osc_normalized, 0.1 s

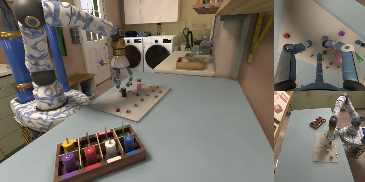R 364 235 92, 0 -1 -100, -9 100 -1, 45, tips 0 -31 146, 27 15 147, -26 16 147. Base. Camera 876 -316 365, -55 74 -39, 81 58 -5

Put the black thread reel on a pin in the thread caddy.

[-0.018, 0.036, -0.043, 0.006, -0.010, 0.015, 0.36, 0.000, 0.000, 0.000, 0.000, 0.000, 0.000, 0.000, 0.000, 0.000, 0.000, 0.000, 0.000]
